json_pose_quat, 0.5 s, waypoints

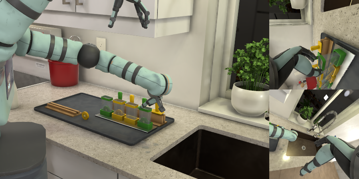R 405 13 463, 0 0 -100, 100 0 0, 81, tips 13 -10 103, 18 89 104, 3 90 105. L 557 288 108, -45 57 -69, -79 -62 0, 36, tips 12 -16 105, 17 -65 106, 3 -64 106. Base. Camera 174 -921 563, 25 92 -29, 97 -26 2
{"right": {"position": [0.405, 0.013, 0.463], "rotation": [0.001, -0.707, -0.707, -0.001], "gripper": 0.081, "thumb": [0.013, -0.010, 0.103], "index": [0.018, 0.089, 0.104], "middle": [0.003, 0.090, 0.105]}, "left": {"position": [0.557, 0.288, 0.108], "rotation": [0.170, -0.828, 0.402, 0.353], "gripper": 0.036, "thumb": [0.012, -0.016, 0.105], "index": [0.017, -0.065, 0.106], "middle": [0.003, -0.064, 0.106]}, "base": [0.000, 0.000, 0.000]}

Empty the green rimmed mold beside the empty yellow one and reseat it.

{"right": {"rotation": [0.002, -0.707, -0.707, 0.000]}, "left": {"position": [0.557, 0.288, 0.082], "rotation": [0.171, -0.828, 0.402, 0.352], "gripper": 0.017, "thumb": [0.012, -0.024, 0.105], "index": [0.017, -0.053, 0.106], "middle": [0.003, -0.053, 0.106]}}
